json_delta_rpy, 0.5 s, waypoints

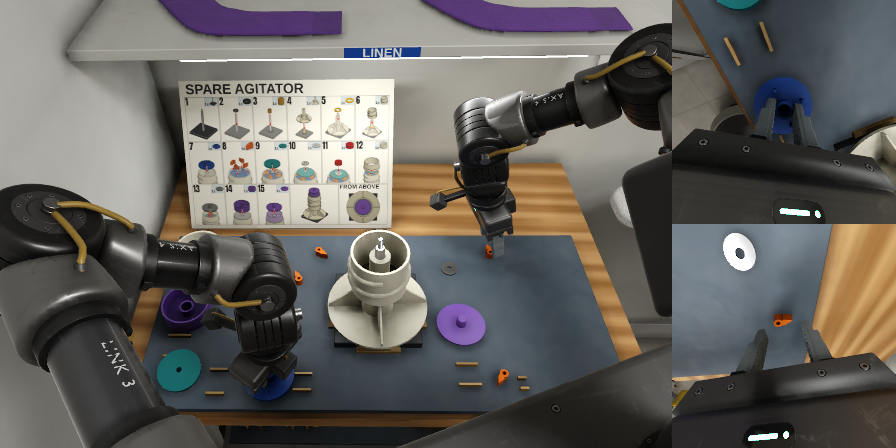R 563 -269 54, -5 -26 -97, 99 -17 0, 48. L 456 203 37, 20 5 -98, 57 -82 7, 24. Base. Camera 27 221 814, 65 -22 -73, -34 -94 -2

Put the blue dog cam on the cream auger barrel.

{"right": {"position": {"x": 0.1, "y": 0.0, "z": 0.4}, "rotation": {"roll": -0.1, "pitch": -0.2, "yaw": 0.1}}, "left": {"position": {"x": 1.2, "y": -3.7, "z": 52.4}, "rotation": {"roll": 0.2, "pitch": -0.2, "yaw": -4.8}, "grip": 0.11}, "base": {"forward": -0.3, "left": 0.0, "turn_left": 0.0}}
